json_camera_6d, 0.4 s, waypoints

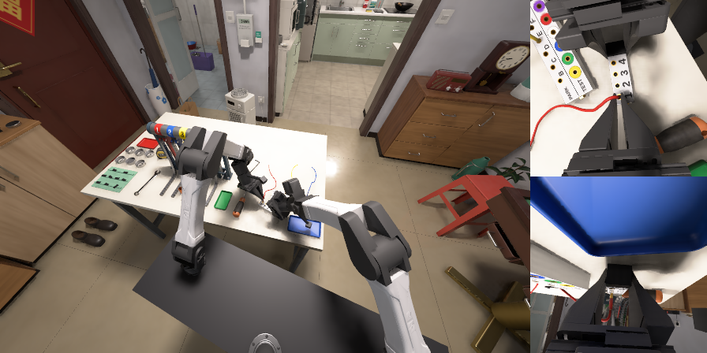R 51 163 800, -56 18 81, -55 65 -52, 30. L -13 95 795, 38 78 50, -61 62 -49, 6. Camera 740, 0 -63 -78
{"right": {"position": [0.051, 0.163, 0.800], "rotation": [0.622, 0.737, 0.266, -0.550, 0.653, -0.521], "gripper": 0.030}, "left": {"position": [-0.013, 0.095, 0.795], "rotation": [0.693, 0.122, -0.711, -0.614, 0.618, -0.492], "gripper": 0.006}}

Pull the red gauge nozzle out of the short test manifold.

{"right": {"position": [0.051, 0.163, 0.800], "rotation": [0.620, 0.736, 0.271, -0.550, 0.654, -0.519], "gripper": 0.020}, "left": {"position": [-0.012, 0.092, 0.790], "rotation": [0.699, 0.139, -0.701, -0.615, 0.617, -0.491], "gripper": 0.000}}
